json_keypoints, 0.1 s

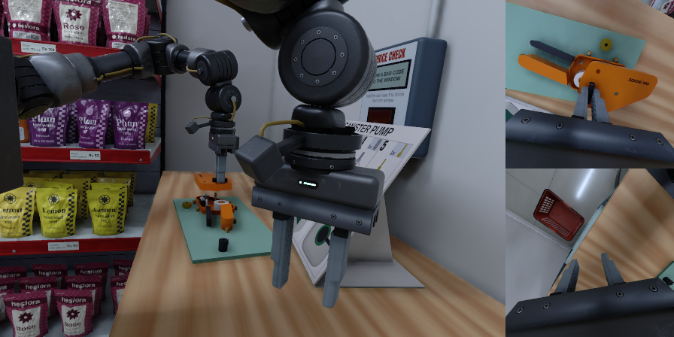R 619 -112 115, 0 0 -100, -86 51 0, 42. L 484 407 96, 0 0 -100, -33 94 0, 8. Base. Camera 553 -383 281, 2 98 -19, 100 -1 7
{"right": {"points": [619.4, -112.8, 235.4, 645.7, -128.1, 115.3, 592.5, -96.4, 115.6]}, "left": {"points": [483.7, 407.3, 216.0, 479.5, 420.6, 96.0, 488.9, 393.8, 96.0]}, "base": [0.0, 0.0, 0.000]}

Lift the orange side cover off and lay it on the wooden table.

{"right": {"points": [619.2, -112.0, 235.7, 645.5, -127.4, 115.6, 592.3, -95.7, 115.8]}, "left": {"points": [465.2, 459.3, 217.1, 461.4, 471.4, 97.1, 469.8, 447.1, 97.1]}}
